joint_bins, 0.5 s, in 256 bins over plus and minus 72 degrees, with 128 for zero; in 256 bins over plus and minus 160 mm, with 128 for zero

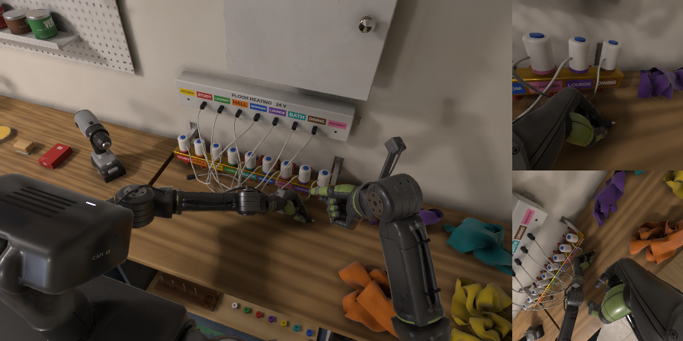R joints 61 66 -17 112 97 -101 127, 436 -280 309, 26 87 -43, 38 -50 -78, 16, tips 15 25 124, 15 69 125, 6 43 74, -10 40 66, -22 39 59. L joints 71 -8 -92 52 41 -29 101, 595 -240 14, 0 -71 -70, -100 -1 1, 2, tips 15 -34 125, 17 -56 126, 6 -44 69, -9 -40 62, -21 -40 55. Torso joints 426. Base. Camera -59 -299 875, 66 22 -72, 33 -94 1

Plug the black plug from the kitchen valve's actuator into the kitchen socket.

128 128 128 128 128 128 128 42 128 128 128 128 128 128 128 128 128 128 128 128 128 128 128 128 142 129 165 108 108 151 1 128 128 128 128 128 128 128 128 125 128 127 125 128 127 126 128 128 128 128
